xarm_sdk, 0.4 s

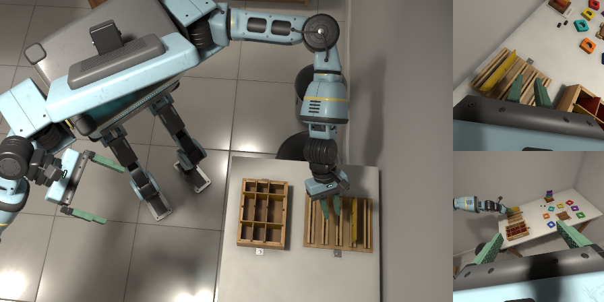R 374 -190 505, 67 53 -52, 63 -78 2, 110. L 650 275 114, 63 -21 -75, -31 -95 1, 24. Base. Camera 812 -127 1533, -33 18 -93, 59 80 -5
right.set_servo_cartesian([374.1, -190.2, 504.9, 177.8, -58.3, 40.8])
right.set_gripper_position(850)
left.set_servo_cartesian([650.3, 274.6, 114.2, 179.0, -41.4, -17.3])
left.set_gripper_position(185)
base.move(0.0, 0.0, 0.0)

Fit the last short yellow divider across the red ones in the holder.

right.set_servo_cartesian([374.3, -190.4, 504.7, 177.9, -58.3, 40.8])
left.set_servo_cartesian([672.2, 305.2, 115.5, 179.5, -42.0, -28.9])
base.move(0.1, 0.0, 0.0)
